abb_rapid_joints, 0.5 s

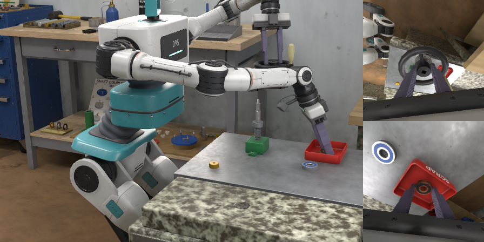R joints 83 -1 -90 51 -106 66 -151, 644 51 23, 34 16 -93, -44 90 -1, 46. L joints 126 72 -100 114 117 -87 -18, 406 262 250, 17 -33 -93, 89 45 0, 38. Torso joints 204. Base. Camera 901 -1628 648, -39 87 -30, 91 41 -2
T_ROB_R: MoveAbsJ [82.8,-1.1,-90.3,50.9,-106.3,65.8,-151.3], vmax, fine, tool0;
T_ROB_R: g_MoveTo 46.1;
T_ROB_L: MoveAbsJ [126.4,72.1,-100.4,113.6,117.4,-86.9,-18.4], vmax, fine, tool0;
T_ROB_L: g_MoveTo 38.4;
Set_torso [203.6];
Set_base [0.0,0.0,0.0];

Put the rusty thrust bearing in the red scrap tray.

T_ROB_R: MoveAbsJ [82.6,-1.1,-90.4,50.9,-106.4,65.7,-151.3], vmax, fine, tool0;
T_ROB_R: g_MoveTo 58.1;
T_ROB_L: MoveAbsJ [126.7,72.3,-100.0,113.5,117.7,-87.0,-18.5], vmax, fine, tool0;
T_ROB_L: g_MoveTo 0.4;
